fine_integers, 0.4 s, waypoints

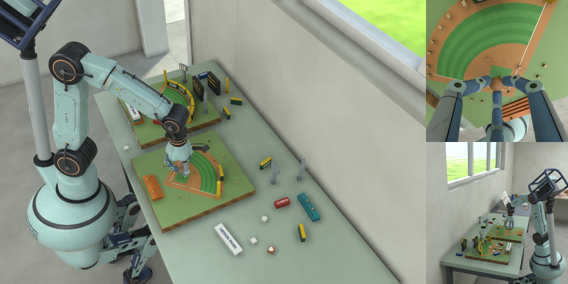R 248 -258 72, 1 0 -100, -95 -32 -1, 23, tips 0 -20 146, 16 10 145, -16 10 145. Base. Camera -184 -1012 1154, 41 54 -74, 79 -61 -1
24753,-25763,7200,-25489,18332,-150,2255,0,-2022,14564,1593,959,14540,-1631,977,14545,0,0,0

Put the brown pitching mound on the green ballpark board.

23941,-26029,6480,-25555,18364,-61,831,0,-1796,14457,1390,819,14460,-1420,832,14446,-31,-8,0
